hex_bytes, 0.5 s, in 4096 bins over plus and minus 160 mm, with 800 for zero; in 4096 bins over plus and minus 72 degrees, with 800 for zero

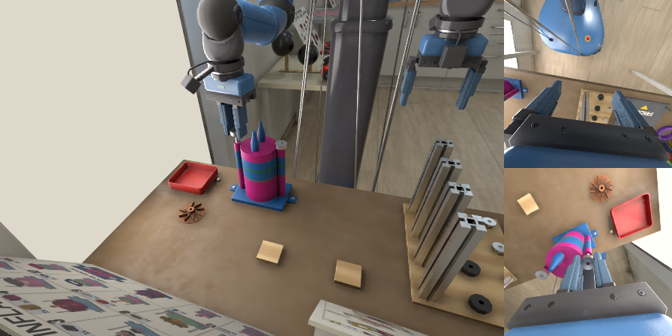R -61 280 519, 0 100 0, -83 0 56, 23. L 360 247 524, 0 100 0, 93 0 -36, 94. Base. Camera 462, -5 60 80, 100 8 0

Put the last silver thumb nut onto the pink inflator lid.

8027FC823800800800CB3800800800800800800000800800800
